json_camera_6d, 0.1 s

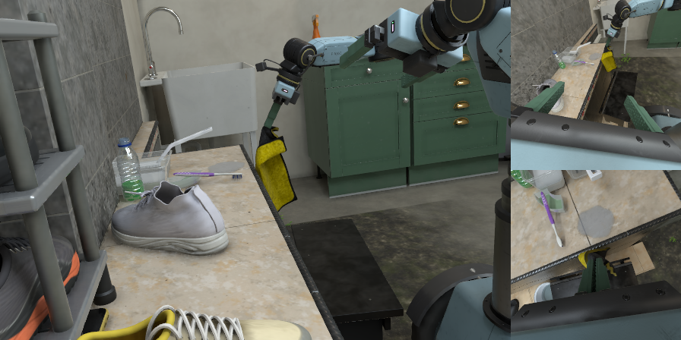R 38 -133 1318, -39 88 28, 4 -29 96, 3. L 197 -161 752, -39 23 89, 92 19 35, 110. Camera 1048, -11 -95 -29
{"right": {"position": [0.038, -0.133, 1.318], "rotation": [-0.919, -0.387, -0.082, 0.037, -0.291, 0.956], "gripper": 0.003}, "left": {"position": [0.197, -0.161, 0.752], "rotation": [0.091, -0.955, 0.282, 0.915, 0.192, 0.354], "gripper": 0.110}}

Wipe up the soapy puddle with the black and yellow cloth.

{"right": {"position": [0.021, -0.101, 1.320], "rotation": [-0.888, -0.448, -0.104, 0.037, -0.295, 0.955], "gripper": 0.002}, "left": {"position": [0.197, -0.160, 0.752], "rotation": [0.091, -0.955, 0.282, 0.915, 0.192, 0.354], "gripper": 0.110}}
